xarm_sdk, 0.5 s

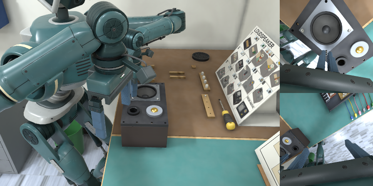R 382 -313 309, 0 0 -100, 0 -100 0, 110. L 287 -2 146, 0 0 -100, 79 -61 0, 8. Base. Camera 591 -676 656, -31 76 -57, 93 38 0
right.set_servo_cartesian([381.6, -312.8, 309.0, -179.8, 0.1, 0.0])
right.set_gripper_position(850)
left.set_servo_cartesian([287.3, -1.5, 146.4, 179.8, 0.0, 52.2])
left.set_gripper_position(62)
base.move(0.0, 0.0, 0.0)

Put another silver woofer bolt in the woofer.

left.set_servo_cartesian([287.4, -1.6, 135.0, 179.8, 0.0, 52.2])
left.set_gripper_position(0)
base.move(-0.2, 0.1, 0.0)
